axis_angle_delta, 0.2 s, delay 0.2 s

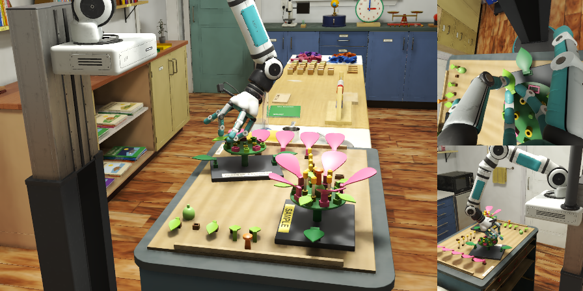R 422 84 137, -49 -40 -77, 64 43 -64, 17, tips 0 -15 145, 102 -33 138, 12 13 146, -11 13 146, -102 -33 138. Base. Camera 770 -1396 634, -23 92 -33, 97 23 -3

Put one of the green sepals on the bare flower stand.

position: 0.0 0.0 -0.5; gripper: 1.4; thumb: 0.0 0.0 0.0; index: 0.0 0.1 0.0; middle: -0.3 -0.1 -0.1; ring: 0.3 -0.1 -0.1; little: -0.1 0.0 -0.1
base: 0.0 0.0 0.0
